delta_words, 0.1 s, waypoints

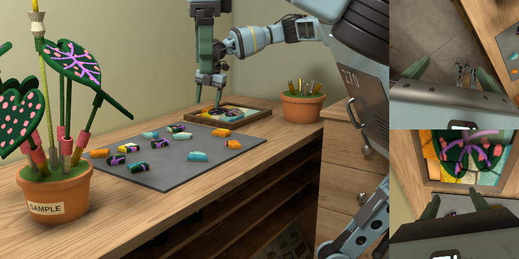R 43 379 1603, -15 99 8, 89 17 -43, 70. L 14 97 716, 1 100 1, -4 0 100, 110. Base. Camera 470, 0 29 96, 100 2 0

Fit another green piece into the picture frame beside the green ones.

R left 45 up 4 near 74 tipnear 1 ccw 9 tipright 2 L down 1 tipaway 0 B500500500
